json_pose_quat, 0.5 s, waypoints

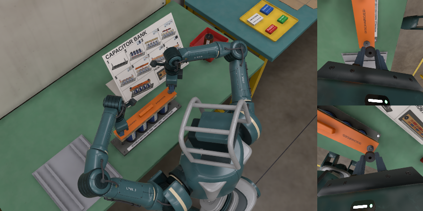R 393 -146 170, -1 -1 -100, 66 -75 0, 29. L 387 172 172, 0 1 -100, -97 26 1, 28. Base. Camera -193 475 1394, 39 -35 -85, -69 -72 -1
{"right": {"position": [0.393, -0.146, 0.170], "rotation": [0.000, 0.937, 0.351, -0.008], "gripper": 0.029}, "left": {"position": [0.387, 0.172, 0.172], "rotation": [0.003, -0.609, 0.793, 0.007], "gripper": 0.028}, "base": [0.000, 0.000, 0.000]}

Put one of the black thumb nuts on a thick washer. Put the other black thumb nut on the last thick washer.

{"right": {"position": [0.400, -0.143, 0.156], "rotation": [-0.001, 0.926, 0.377, -0.004], "gripper": 0.000}, "left": {"position": [0.398, 0.167, 0.155], "rotation": [0.005, -0.817, 0.576, 0.005], "gripper": 0.000}}
